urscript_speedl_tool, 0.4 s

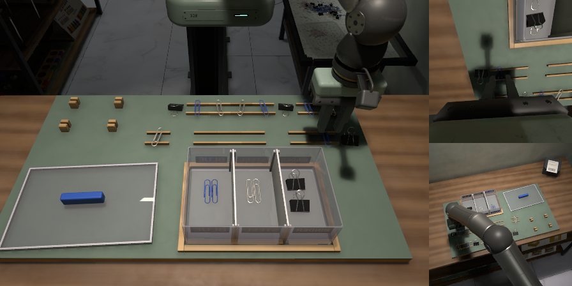R 223 454 422, -1 100 0, -100 -1 0, 21. Camera 519, 0 77 64, 100 0 0

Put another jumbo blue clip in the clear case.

speedl(in_tool([-0.003, -0.005, 0.010, 0.00, 0.00, 0.00]), a=5)
rq_move(206)
